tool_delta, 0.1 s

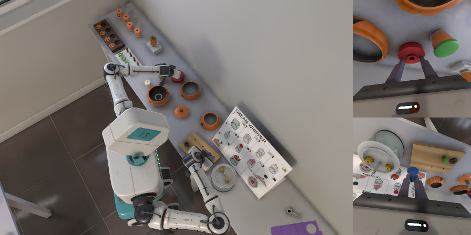R 61 1514 537, 38 85 36, -68 -1 73, 16. L -124 1619 1155, 23 84 50, -90 0 43, 54. Base. Camera 2479, -7 89 46, 100 8 0

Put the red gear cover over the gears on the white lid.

R483464467499500498484 L501500500500500500475 B500500500
